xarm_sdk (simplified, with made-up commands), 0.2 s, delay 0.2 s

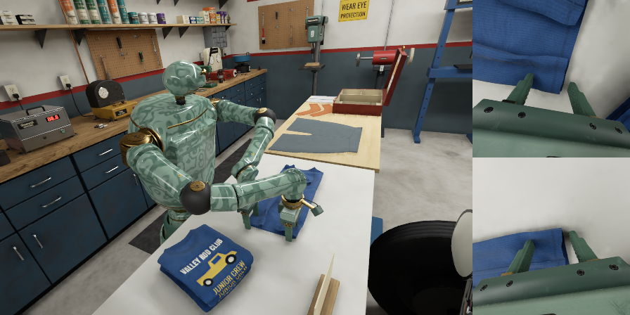R 598 -101 16, 0 5 -100, 0 -100 -5, 65. L 446 -104 15, 6 4 -100, 0 -100 -4, 64. Base. Camera 767 -719 631, -45 77 -45, 88 47 -8
right.set_servo_cartesian([598.0, -101.0, 16.0, -177.1, 0.2, -0.3])
right.set_gripper_position(504)
left.set_servo_cartesian([446.4, -104.4, 15.2, -177.8, -3.2, -0.3])
left.set_gripper_position(495)
base.move(0.0, 0.0, 0.0)

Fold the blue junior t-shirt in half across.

right.set_servo_cartesian([598.2, -99.4, 15.1, -177.2, 0.2, -0.3])
right.set_gripper_position(486)
left.set_servo_cartesian([446.2, -102.9, 13.7, -177.8, -3.1, -0.3])
left.set_gripper_position(480)
base.move(0.2, -0.2, 0.0)
